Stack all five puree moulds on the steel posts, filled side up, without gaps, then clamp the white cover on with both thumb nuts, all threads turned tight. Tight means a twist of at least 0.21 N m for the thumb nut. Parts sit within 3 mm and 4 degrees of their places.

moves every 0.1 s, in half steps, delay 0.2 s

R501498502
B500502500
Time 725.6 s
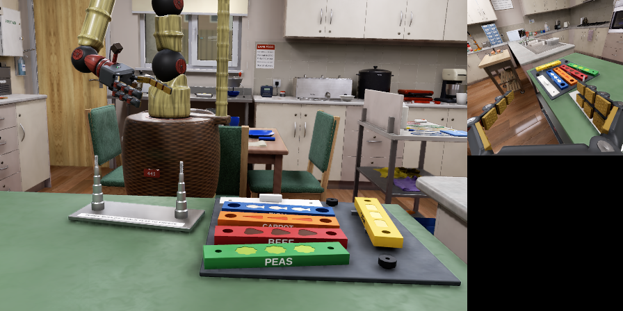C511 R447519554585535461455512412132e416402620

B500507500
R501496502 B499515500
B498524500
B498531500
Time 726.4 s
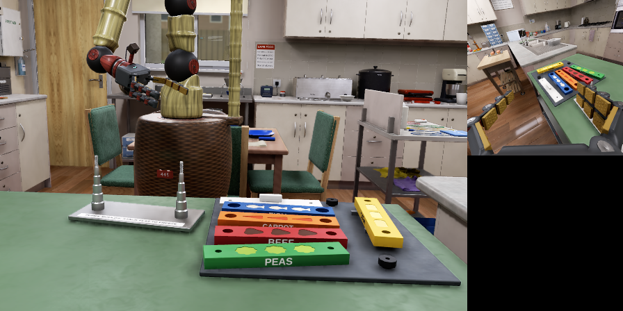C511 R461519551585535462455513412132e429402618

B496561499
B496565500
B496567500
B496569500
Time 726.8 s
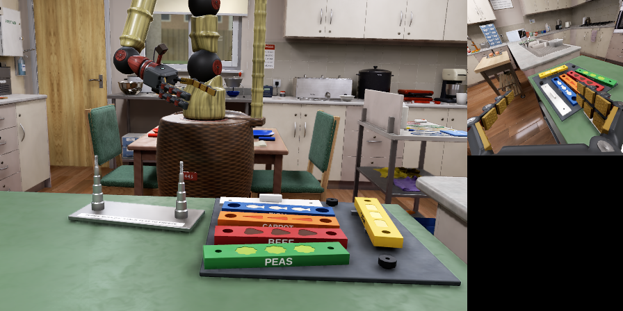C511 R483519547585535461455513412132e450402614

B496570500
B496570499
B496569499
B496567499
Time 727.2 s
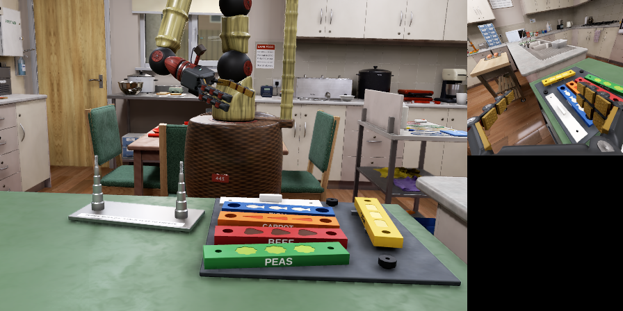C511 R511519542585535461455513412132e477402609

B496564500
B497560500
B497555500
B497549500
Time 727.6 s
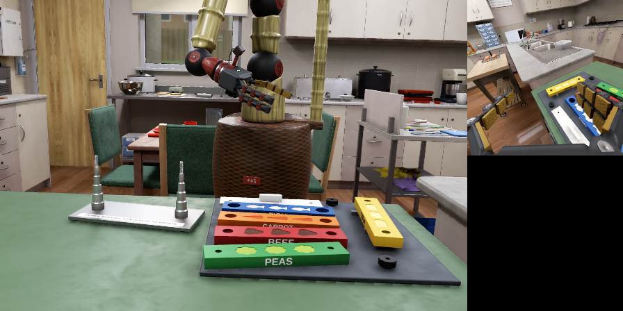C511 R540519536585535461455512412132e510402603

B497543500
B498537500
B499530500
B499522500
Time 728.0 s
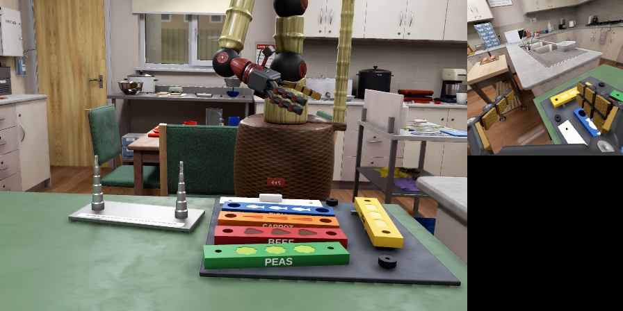C511 R556519533585535461454513412132e524402600

B499514499
hold
hold
hold
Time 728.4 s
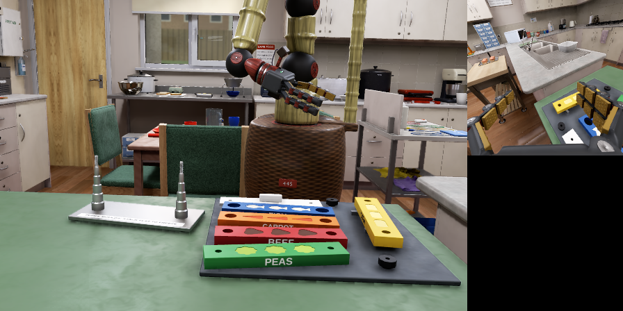C511 R564519532585535461454513412132e533402598

hold
hold
R492500479501504502460
R480504454501508502460
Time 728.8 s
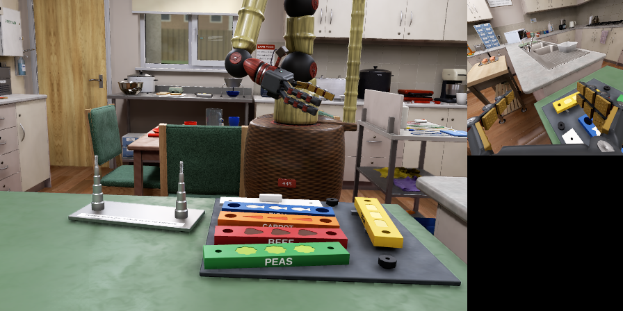C511 R564519532585535461454513412132e534402598

R466508420501512502460
R458512400501514504500
R452512385502518506460
R451514381500518506460
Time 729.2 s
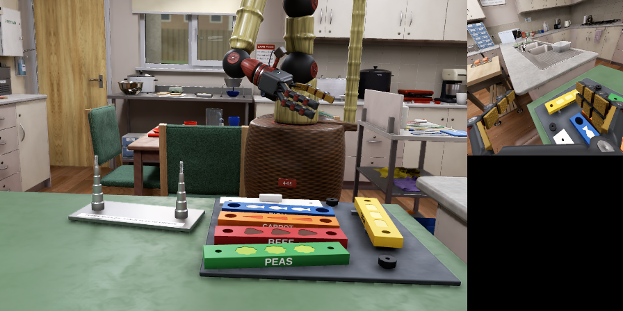C511 R559521520582536457450513415127e532404594

R452512379500518506460
R453512376502520506460
R455514376502522506467
R457514375502522506500
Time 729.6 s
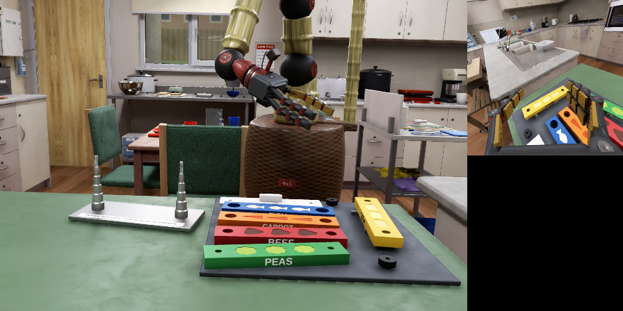C511 R549525492575541448439512422088e528410581

R459514374502524506500
R461512374501526504500
R463514373501528504500
R463512373502528506500
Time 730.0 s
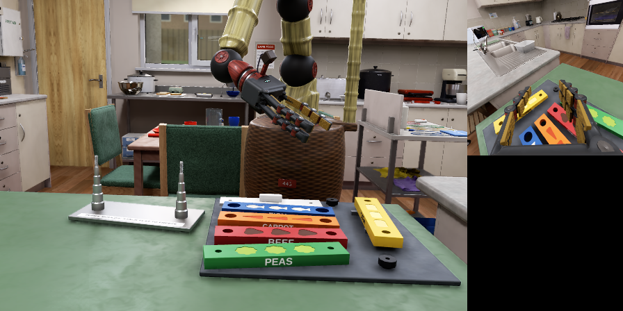C511 R543528469567544440429511430065e527415572

R465512373502532506500
R467512372500534506500
R469514372501538504500
R467514372501542504500
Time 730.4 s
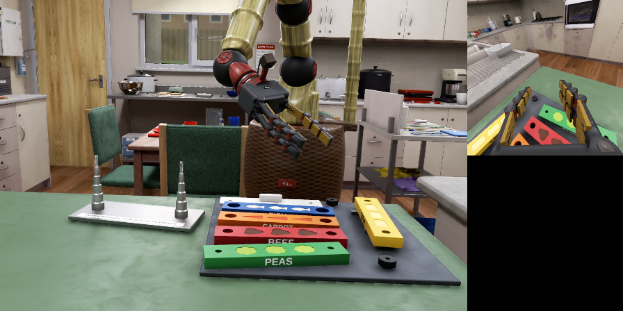C511 R536531443553547429417510445065e528423562

R468512376501550504500
R470512384502556506500
R474510410502558506500
R476508438501556504500
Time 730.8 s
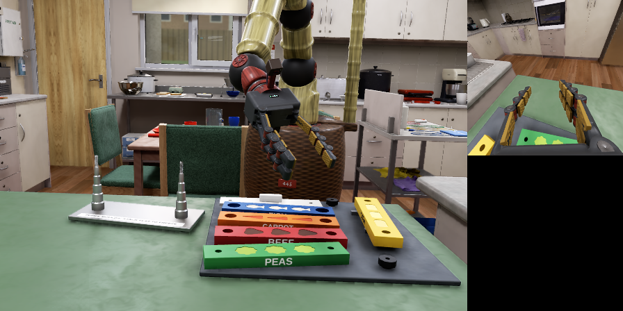C511 R531535416530549418405509471065e533431551

R480504468501544502500
R486498489499528502500
R490498501499518502500
R492498502500514500500
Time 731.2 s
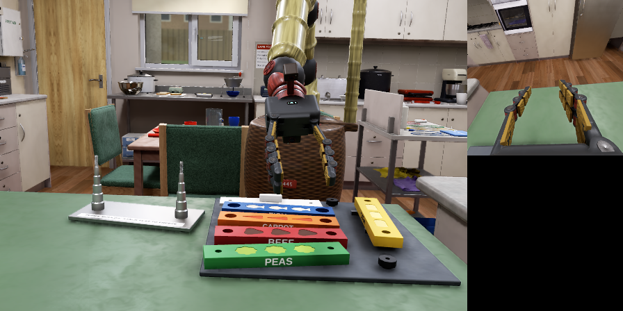C511 R527537404501550413400507503065e542438547

R491498498500512500500
R489498499501512502500
R495500504500512500500
R500502500500510500500
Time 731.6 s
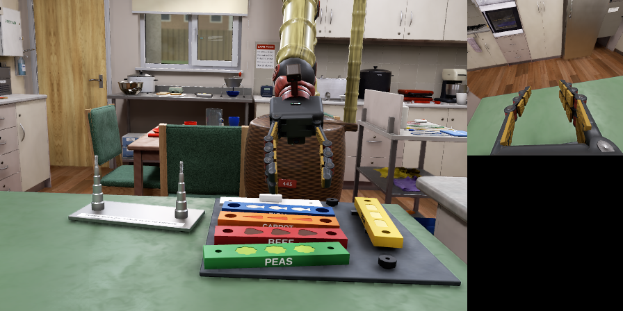C511 R525538403491550414401506513065e545443549

R500502500500510500500
R495502504500512500500
R491500513500516500500
R488496516499518502500
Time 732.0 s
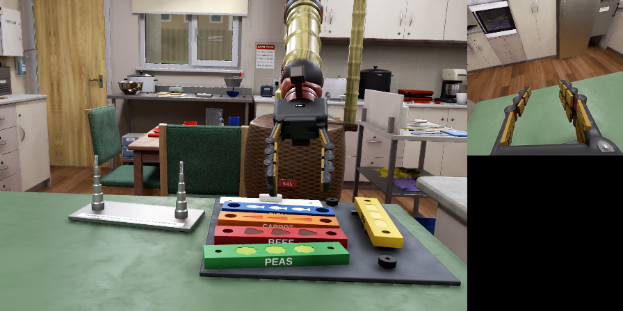C511 R525539403485551415402506520065e549466560

R489492514499518502500
R491494511499520502500
R491496513498520501500
R489500514498520501500
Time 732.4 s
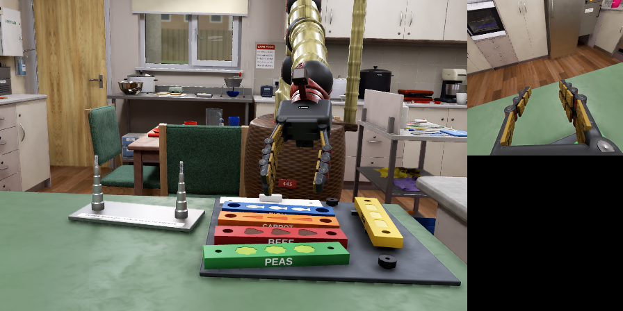C511 R523539405476551417405505531065e551474563

R490500522500524500500
R492504544502538499500
R494508571502552501500
R501510598502560501500
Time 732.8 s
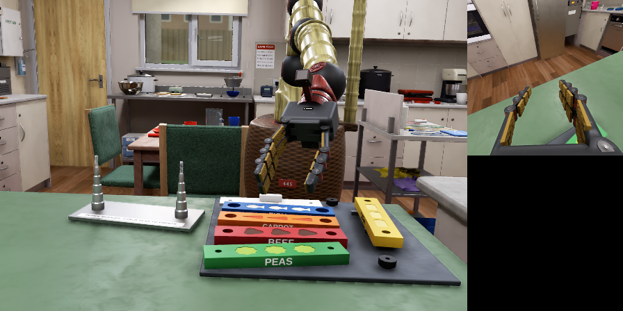C511 R521540408463551422411505545065e554475563

R506514615504562501500
R515516629504560499500
R521518636506556498500
R526518638505552496500
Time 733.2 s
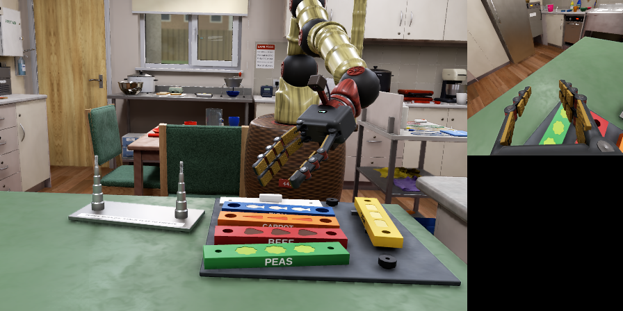C511 R522543431433551447439503580065e563474568

R530518637505548496500
R536518637505546496500
R539536647509544495500
R541536646509542495500
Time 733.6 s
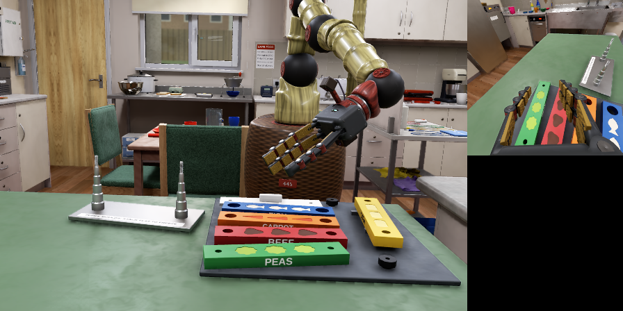C511 R527544453421553468465505593065e567471572

R544536643508542493500
R549536638508540493500
R547540624507538494500
R538548595507530496500
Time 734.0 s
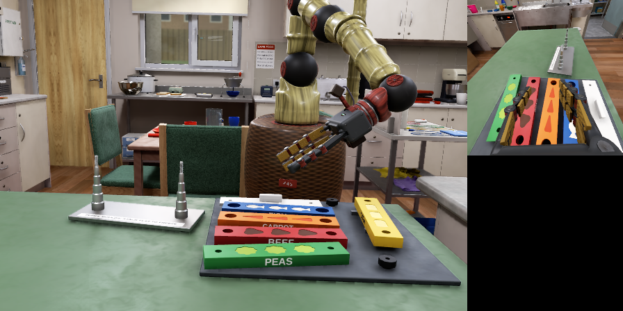C511 R535549479418556491492503600065e571463577

R527552563505520496500
R513540532
R505520511501504498500
hold
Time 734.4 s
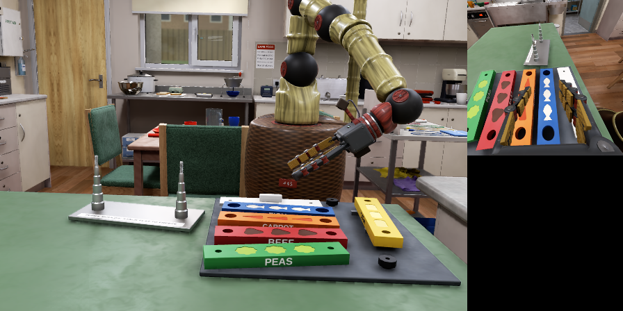C511 R542558495418557507509501600065e574463578

R499500504
Re511450453
hold
hold
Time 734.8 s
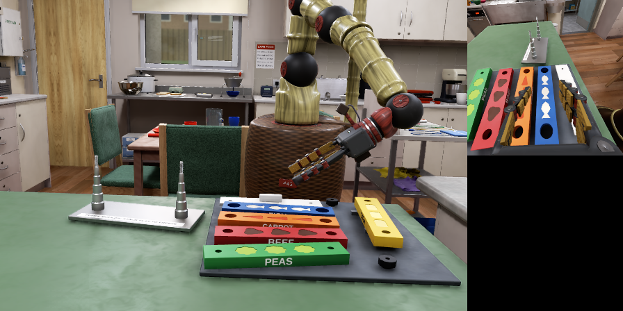C511 R542560496419558508510500600065e574464577

Re511450453
Re511450453
R497494505
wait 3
R499520502
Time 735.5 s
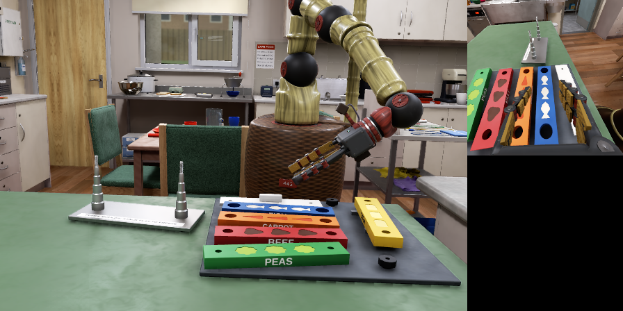C511 R542560496419558508510500600065e574463577

R499544502
R499568504
R499574502
R499566504
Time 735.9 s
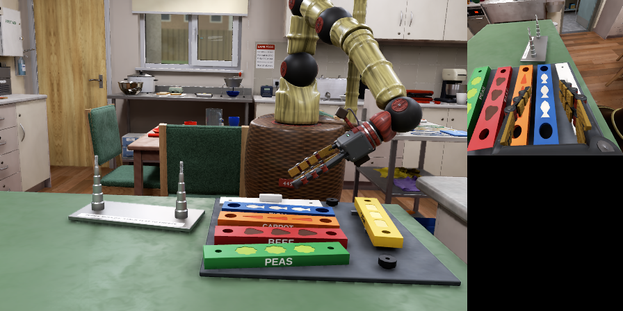C511 R542564496419558508510500600065e575466575

R497546505
R499520502
hold
hold
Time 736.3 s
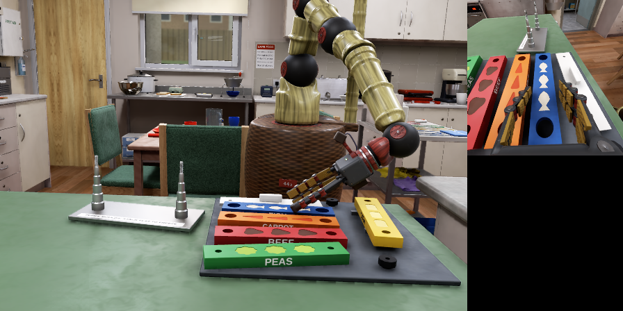C511 R542577496419558508510500600065e576473571

R499496502500500500479
hold
hold
hold
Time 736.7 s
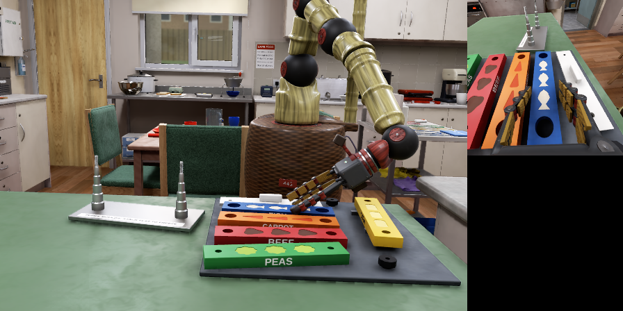C511 R542579496419558508510500600065e576473571

hold
hold
hold
hold
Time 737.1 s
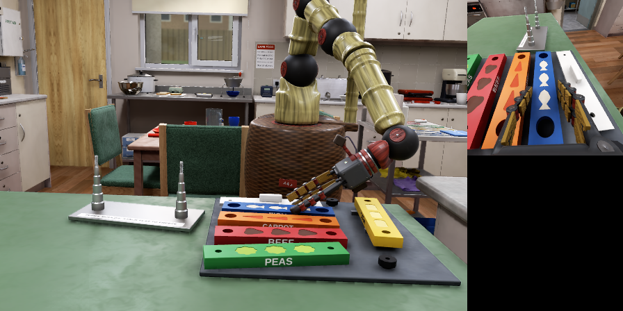C511 R542578496419558508510500600057e576473571

hold
hold
hold
hold
